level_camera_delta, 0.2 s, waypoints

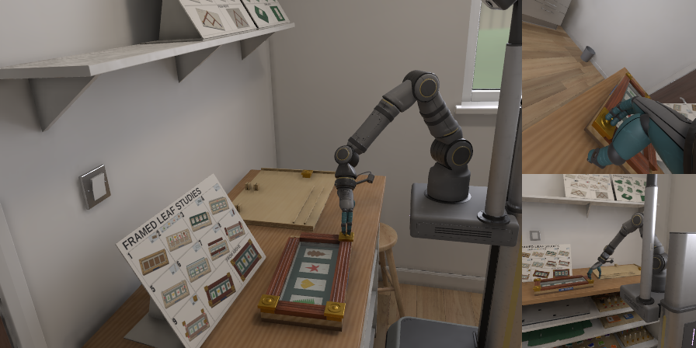R 221 638 1158, -1 100 -2, -26 -2 -97, 52, tips 13 7 104, 18 71 105, 3 71 104. Base. Camera 702, -3 36 93, 100 7 0

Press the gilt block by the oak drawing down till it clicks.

R499492496503500499501t500499500i500500500m499502501 B500500500
